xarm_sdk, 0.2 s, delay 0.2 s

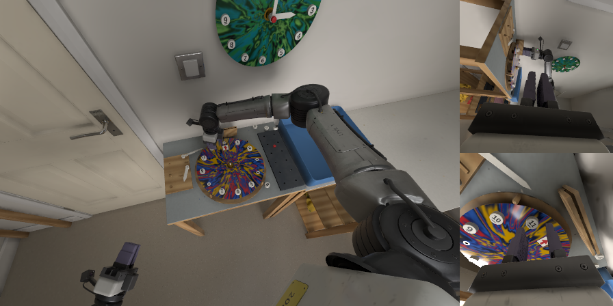R 572 -284 64, 2 1 -100, 58 -82 0, 34. L 419 164 118, 57 -82 2, -1 1 100, 8. Base. Head -43 59. Camera 209 -46 693, 37 -35 -86, -69 -73 0
right.set_servo_cartesian([571.8, -283.5, 64.2, -180.0, -1.2, 35.3])
right.set_gripper_position(308)
left.set_servo_cartesian([418.5, 163.9, 118.1, 89.0, -0.1, 34.5])
left.set_gripper_position(72)
base.move(0.0, 0.0, 0.0)
head.move(-43.4, 59.5)

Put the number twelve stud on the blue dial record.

right.set_servo_cartesian([542.5, -383.5, 74.5, -179.9, -5.9, 13.2])
left.set_servo_cartesian([418.4, 163.5, 117.8, 89.0, 0.0, 34.5])
left.set_gripper_position(81)
head.move(-43.5, 59.4)
